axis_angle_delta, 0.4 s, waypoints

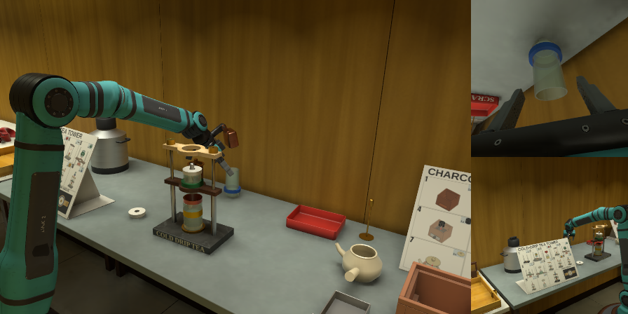R 790 -237 117, 38 -43 -82, 75 66 0, 80. Base. Camera -437 -763 610, 88 35 -32, 37 -93 1

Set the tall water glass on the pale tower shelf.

position: 1.8 -2.2 -4.0; rotation: -0.70 -0.72 -0.02 0.1
base: 0.0 0.0 0.0
